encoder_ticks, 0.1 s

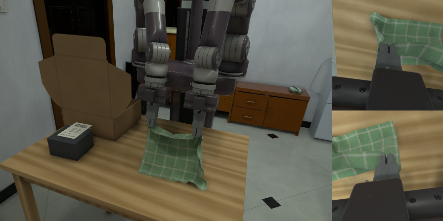R joints -32 -3 67 79 -12 29 41, 389 -13 171, 17 -1 -99, 0 -100 1, 2. L joints -9 6 43 109 -8 12 16, 393 144 172, 18 0 -98, 0 -100 0, 2. Torso joints 749. Base. Camera 998 258 510, -86 -31 -41, -36 93 4
1689,2019,2811,2947,1917,2376,2515,2,1948,2115,2534,3286,1961,2188,2230,2,749,0,0,2048

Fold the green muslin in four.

1679,2016,2821,2970,1947,2370,2502,4,1945,2117,2545,3310,1985,2181,2210,4,749,0,0,2048
